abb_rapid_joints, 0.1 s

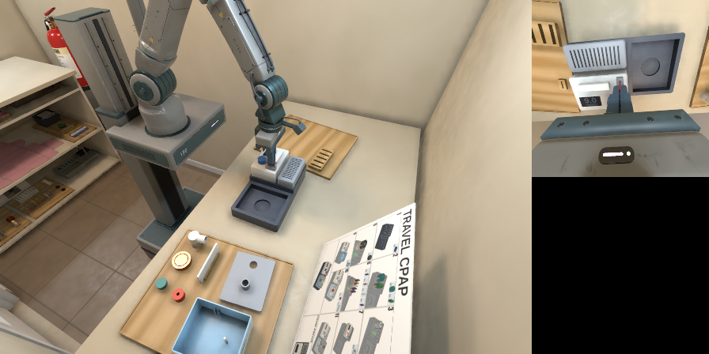R joints -10 26 -16 119 12 36 -15, 491 -21 146, 0 1 -100, 2 -100 -1, 1. Torso joints 536. Base. Camera 749 -572 679, -32 63 -71, 90 43 -2
MoveAbsJ [-10.1,26.4,-15.7,118.9,12.4,36.4,-15.1], vmax, fine, tool0;
g_MoveTo 1.1;
Set_torso [535.6];
Set_base [0.0,0.0,0.0];

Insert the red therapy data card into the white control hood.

MoveAbsJ [-9.9,26.7,-15.6,119.0,12.5,36.1,-15.3], vmax, fine, tool0;
g_MoveTo 0.4;
